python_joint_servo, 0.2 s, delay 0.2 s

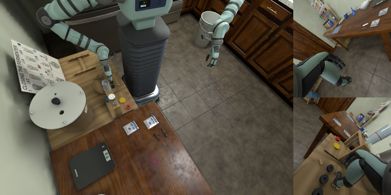R joints -4 77 -65 128 -6 -63 120, 202 -332 53, 0 -1 -100, 99 -11 0, 16, tips 14 19 90, 14 59 92, 5 37 62. L joints 62 86 -87 125 49 -44 78, 411 288 223, 0 0 -100, -97 26 0, 32, tips 13 -17 104, 17 -61 105, 3 -62 105. Torso joints 355. Base. Camera 780 -352 868, -38 23 -90, 38 92 7
right.servo_j([-0.073, 1.339, -1.132, 2.226, -0.106, -1.103, 2.102])
right.gripper.move(0.016)
right.move_thumb(0.014, 0.019, 0.090)
right.move_index(0.014, 0.059, 0.092)
right.move_middle(0.005, 0.037, 0.062)
left.servo_j([1.084, 1.508, -1.524, 2.185, 0.862, -0.777, 1.361])
left.gripper.move(0.032)
left.move_thumb(0.013, -0.017, 0.104)
left.move_index(0.017, -0.061, 0.105)
left.move_middle(0.003, -0.062, 0.105)
torso.move(0.355)
base.move(0.000, 0.000, 0.000)

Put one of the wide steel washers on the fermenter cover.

right.servo_j([-0.270, 1.434, -1.137, 2.036, -0.689, -0.754, 2.302])
left.servo_j([1.083, 1.507, -1.525, 2.183, 0.861, -0.776, 1.361])
left.gripper.move(0.033)
left.move_thumb(0.013, -0.016, 0.104)
